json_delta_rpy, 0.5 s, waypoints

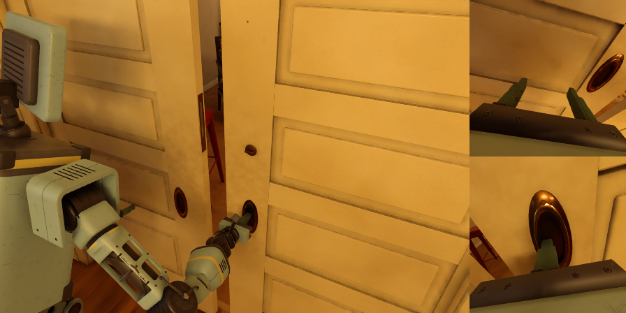R 544 -486 808, 99 -4 -14, -4 -100 0, 0. L 409 21 779, 96 1 -29, 0 -100 -1, 80. Camera -305 -882 1676, 75 39 -54, 46 -89 -1

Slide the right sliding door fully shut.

{"right": {"position": {"x": -1.6, "y": 78.4, "z": 0.1}, "rotation": {"roll": 0.2, "pitch": 0.7, "yaw": 2.5}}, "left": {"position": {"x": -0.6, "y": 2.0, "z": 0.0}, "rotation": {"roll": -0.2, "pitch": 0.0, "yaw": 0.0}}}
